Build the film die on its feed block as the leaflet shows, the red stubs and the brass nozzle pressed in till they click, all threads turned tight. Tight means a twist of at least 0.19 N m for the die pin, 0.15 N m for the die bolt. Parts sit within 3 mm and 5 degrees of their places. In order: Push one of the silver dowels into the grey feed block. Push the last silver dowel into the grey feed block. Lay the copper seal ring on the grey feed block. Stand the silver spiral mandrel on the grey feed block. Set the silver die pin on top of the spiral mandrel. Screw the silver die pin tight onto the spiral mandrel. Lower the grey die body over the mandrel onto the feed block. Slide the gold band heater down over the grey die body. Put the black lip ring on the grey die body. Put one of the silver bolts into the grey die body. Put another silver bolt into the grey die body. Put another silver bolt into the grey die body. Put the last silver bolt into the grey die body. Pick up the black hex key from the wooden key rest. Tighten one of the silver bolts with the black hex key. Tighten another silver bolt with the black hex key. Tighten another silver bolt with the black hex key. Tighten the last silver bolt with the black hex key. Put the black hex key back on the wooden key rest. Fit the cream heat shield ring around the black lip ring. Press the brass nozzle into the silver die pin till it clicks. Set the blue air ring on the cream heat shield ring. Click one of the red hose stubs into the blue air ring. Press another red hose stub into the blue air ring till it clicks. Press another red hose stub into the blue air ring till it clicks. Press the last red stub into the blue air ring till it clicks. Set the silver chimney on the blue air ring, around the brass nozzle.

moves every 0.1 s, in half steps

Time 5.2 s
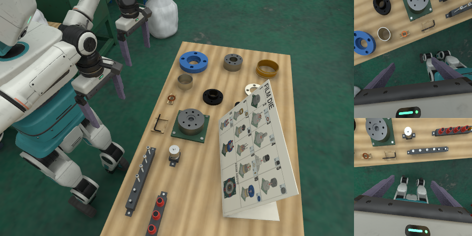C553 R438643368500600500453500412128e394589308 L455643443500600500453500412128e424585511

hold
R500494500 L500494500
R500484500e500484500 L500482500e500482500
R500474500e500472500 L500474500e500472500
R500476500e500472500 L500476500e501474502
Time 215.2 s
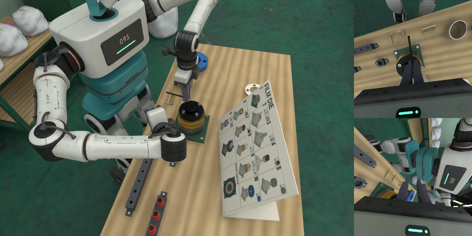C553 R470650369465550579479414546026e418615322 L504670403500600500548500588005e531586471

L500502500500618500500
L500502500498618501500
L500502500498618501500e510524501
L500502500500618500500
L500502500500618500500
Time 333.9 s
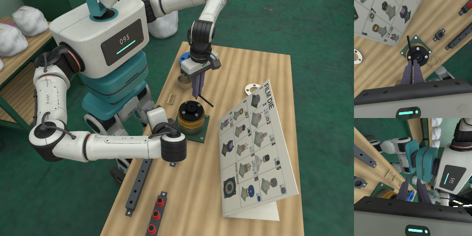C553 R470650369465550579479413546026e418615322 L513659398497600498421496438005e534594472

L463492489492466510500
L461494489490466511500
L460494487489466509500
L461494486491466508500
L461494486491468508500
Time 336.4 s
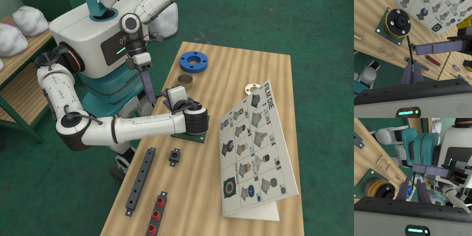C553 R484647387465550579479414546026e432615328 L472651384520586454537449422005e514569460

hold
hold
R496504509
R492508519500498500500e497494499
R490510522e502498499
R491508520500498500500e502504499
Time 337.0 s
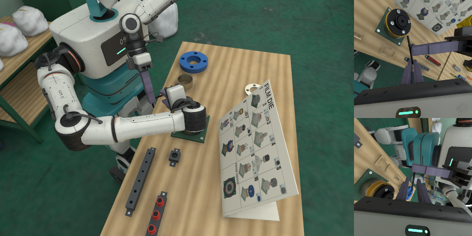C553 R482648390464550579479414546026e432614328 L473651384520586454537450422005e514569460

R493506511500498500500e500500500
R498504504
hold
R500498500500500500474
R500500500
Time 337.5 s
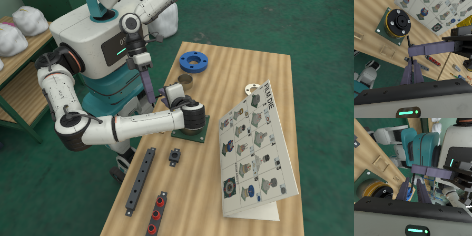C553 R482649391463550578478414545026e432614328 L472651384520586454537450422005e514570461

hold
hold
hold
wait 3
L500500500500500500521
hold
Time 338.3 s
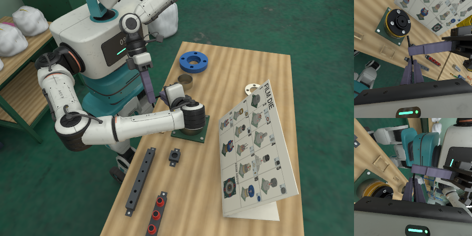C553 R482649391463550578478414545006e432614328 L472651384520586454537450422005e514570461

hold
hold
hold
hold
L499490505
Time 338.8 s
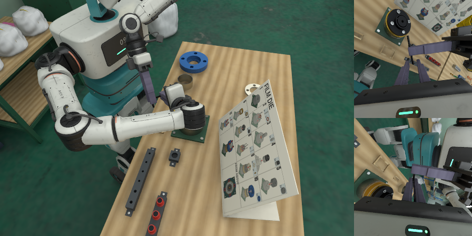C553 R482649391463550578478414545006e432614328 L472651384520586454537450422026e514570461

L493472516
L498460527
L509462539503500501500
L536482544508500502500e530500550
L564512545512500504500e548520557
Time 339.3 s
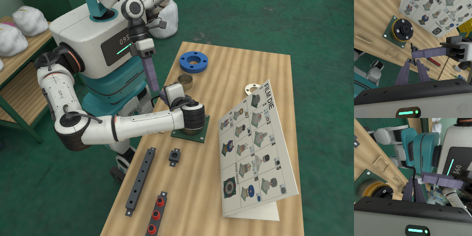C553 R482649391463550578478414545006e432614328 L477644393519588457537453420026e517568470

L583534548516500507500e557540564
L588540550516500507500
L588538550515500505500
R500498500 L588538550515500505500
R497506502496496498500 L588538550515498505500
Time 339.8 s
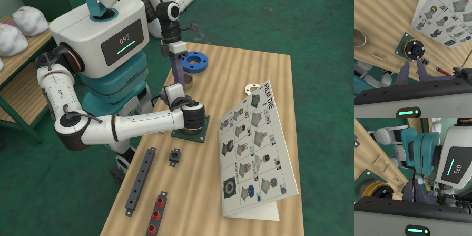C553 R482649391463551578478414546006e432614328 L501654406513594469540467414026e531581489

R493522504487488494500 L587538548515498505500e522540559
R487536505480482491500 L587536548515500505500e514534555
R485542506477478488500 L587536548515500505500
R485544506476476484500 L588536550515500505500
R485546506475476482500 L590536549514500503500
